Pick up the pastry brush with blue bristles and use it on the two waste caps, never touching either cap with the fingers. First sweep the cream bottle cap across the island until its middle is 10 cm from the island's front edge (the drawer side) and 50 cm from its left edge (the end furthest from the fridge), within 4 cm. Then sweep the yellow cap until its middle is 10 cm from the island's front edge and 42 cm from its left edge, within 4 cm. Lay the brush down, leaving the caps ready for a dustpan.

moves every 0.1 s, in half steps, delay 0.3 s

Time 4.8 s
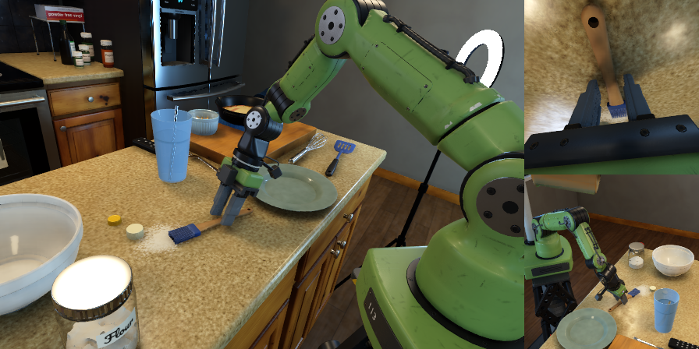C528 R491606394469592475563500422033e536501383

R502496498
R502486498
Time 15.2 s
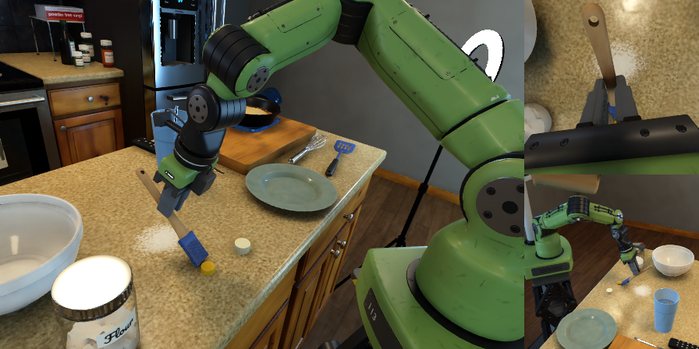C528 R469585370466593517545500589015e533492375

hold
hold
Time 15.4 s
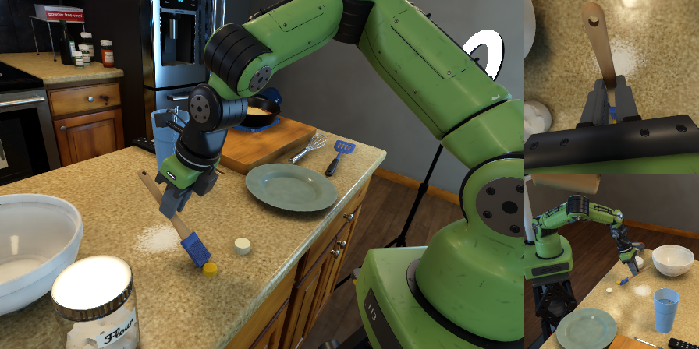C528 R470585370466593517546500589015e533492375

hold
R504498501503492497500
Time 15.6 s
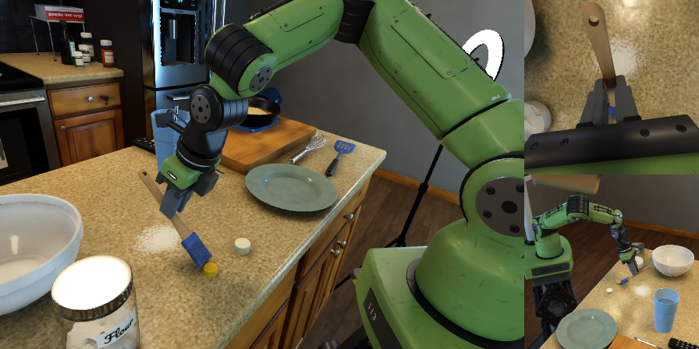C528 R470585370466593517545500589015e534492375

R505498503506482491500
R509500504510466484500
R513502507515450479500
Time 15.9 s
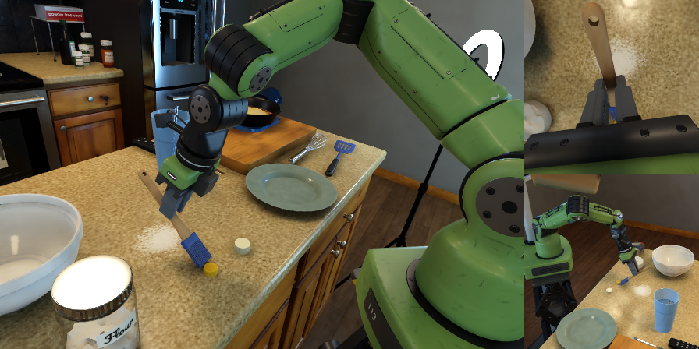C528 R470586370466593517546500589015e533492375

R515504507516442475500e486502489
R514508509516440473500
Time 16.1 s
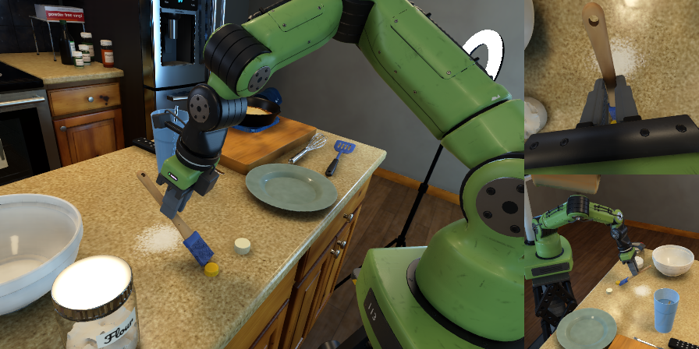C528 R470586370468593517540497592015e533492375

R514514509516438473500
R514516509515436473500
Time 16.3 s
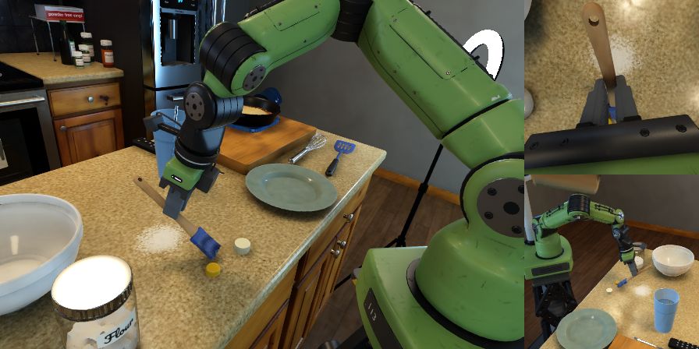C528 R471586371473595516522489597015e532491374

R517520508513436472500
R517524508509436471500
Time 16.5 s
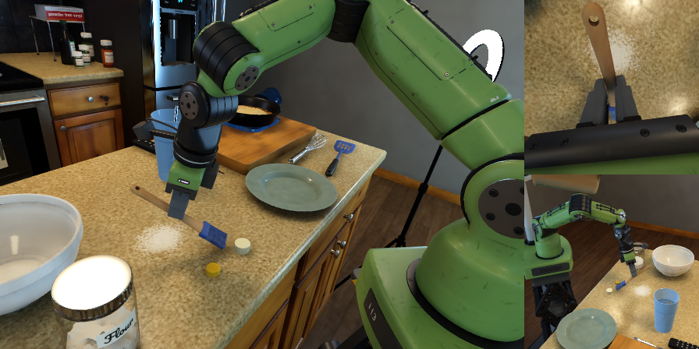C528 R473587372479596517498482598015e530492372

R515528507507434471500
R514530509505434470500
